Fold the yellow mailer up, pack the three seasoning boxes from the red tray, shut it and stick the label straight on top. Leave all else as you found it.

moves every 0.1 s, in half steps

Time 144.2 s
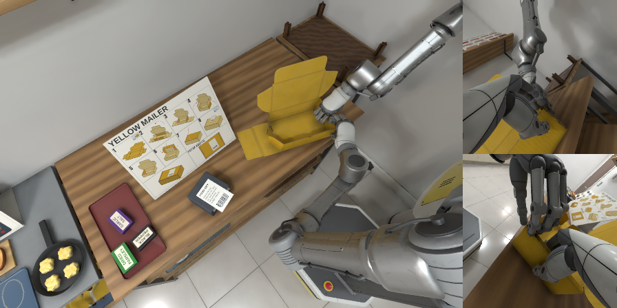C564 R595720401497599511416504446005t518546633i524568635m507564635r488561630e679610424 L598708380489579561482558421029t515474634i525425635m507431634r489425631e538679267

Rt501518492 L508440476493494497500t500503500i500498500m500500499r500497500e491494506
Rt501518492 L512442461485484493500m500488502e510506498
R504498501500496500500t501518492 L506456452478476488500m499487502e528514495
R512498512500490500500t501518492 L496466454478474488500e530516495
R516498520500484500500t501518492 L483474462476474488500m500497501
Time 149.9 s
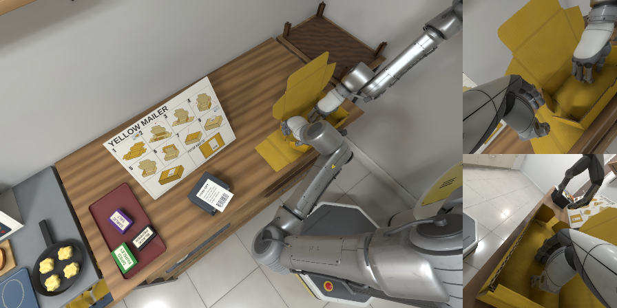C564 R590722400494599508417500445031t515526634i525572634m507575635r488576632e675612423 L554697365499600503537503407037t514476634i525423635m507423635r489422632e525672264

Rt500503500i500503501 L455558510493498497500
Rt500507499i500500501m499498500 L469580509
Rt500507499i500499501 L498588513
Rt500507499 L535570526e536524520
Rt500506499 L558542543e543522547
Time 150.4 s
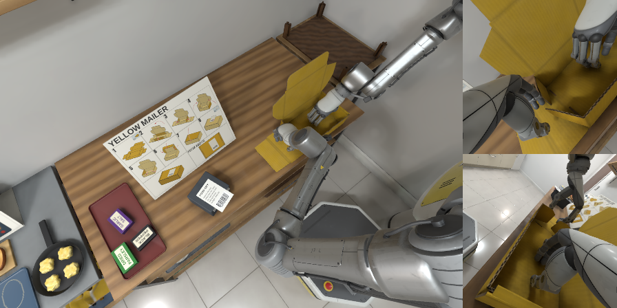C564 R590722400494599508417499445029t515527634i525571634m506573635r488576632e675612423 L551716369500600500538500407037t514476634i525423635m507423635r489422632e529675264

Rt500504500i500501501m500501500 L565518550e544518557
Rt500503500i500502501 L563506548e542514558
Rt500502500 L560502542500500500500i500500501e540512554
Rt500501500i500502501 L553500538t500501500i499497501m500498500r500498500e535508549
L535498525t499504500i500496500m500494500r500496500
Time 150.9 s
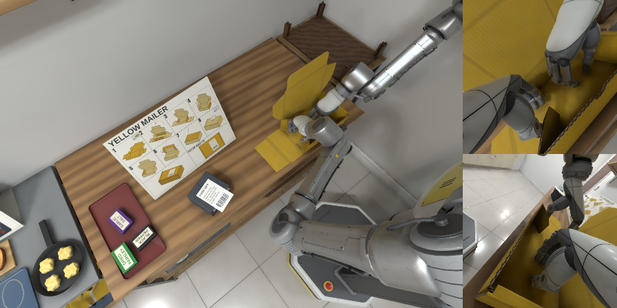C564 R590722400494599508417499445029t515528634i525571634m506574635r488576632e675612423 L566718381500600500538500408038t514477634i525422636m507423635r489421632e540678277

Ri500503501m500501500 Lt499505500
Rt499500500 Lm500495500
Li500499500
Lt500502500
hold
Lm499500500
hold
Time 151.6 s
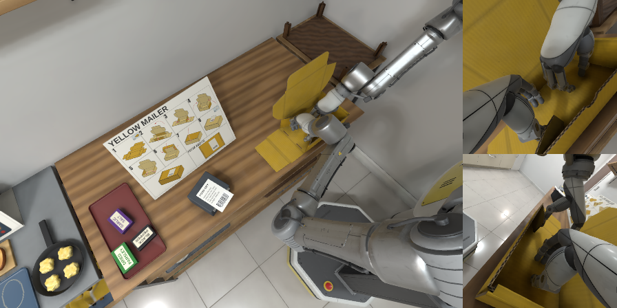C564 R590722400494599508417499445029t515528634i525572634m506575635r488576632e675612423 L568718382500600500538500407047t513481634i525418635m507416635r489418632e541678279

Lm499501499
Lt500501500
Lt500499500m500501500
hold
hold
hold
Lm501501500
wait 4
Lt500498500i500502500m500501500r500502500
